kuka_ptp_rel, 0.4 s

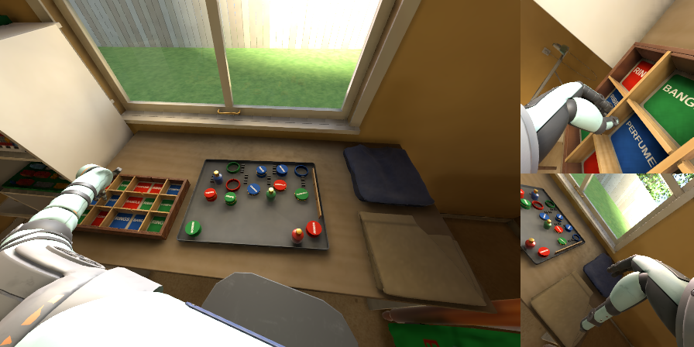R joints 116 133 -88 135 136 -81 29, 298 -363 442, -1 0 -100, 92 39 -1, 81, tips 13 -10 103, 18 89 104, 3 90 105. L joints 4 60 3 49 41 -73 103, 254 792 40, -4 8 -100, 20 -98 -8, 0, tips 13 -32 104, 18 -45 105, 4 -45 105. Torso joints 300. Camera 102 26 664, 60 22 -77, 32 -95 -2

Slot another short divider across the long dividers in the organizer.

L: PTP_REL {A1 0.01, A2 -0.04, A3 -0.02, A4 -0.07, A5 -0.06, A6 0.10, A7 -0.01}
L: GRIP(7.3)
L: SET_thumb({thumb_x -1.4, thumb_y 14.0, thumb_z 4.2})
L: SET_index({index_x 1.3, index_y -10.8, index_z 3.4})
L: SET_middle({middle_x -0.3, middle_y -8.9, middle_z 2.2})
